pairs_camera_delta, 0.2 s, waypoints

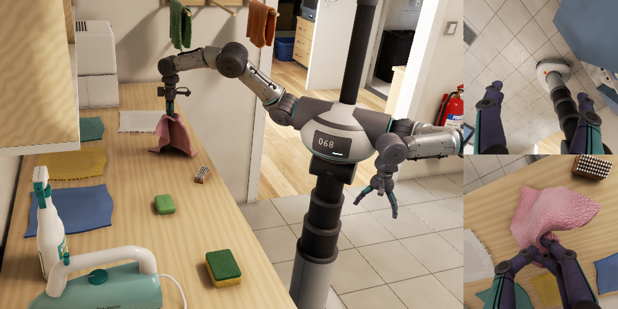R -210 -135 1451, -6 89 45, 5 46 -89, 0, tips 0 -8 95, 8 4 98, -8 -8 93. L 371 137 1089, -6 88 47, -89 -26 37, 83, tips 0 50 96, 8 -49 97, -8 -49 97. Camera 740, 6 -88 -47

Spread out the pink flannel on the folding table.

R: position x=+0 y=+0 z=+0 thumb thumb_x=+0 thumb_y=-1 thumb_z=+0 index index_x=+0 index_y=-5 index_z=-2 middle middle_x=+0 middle_y=+6 middle_z=+3
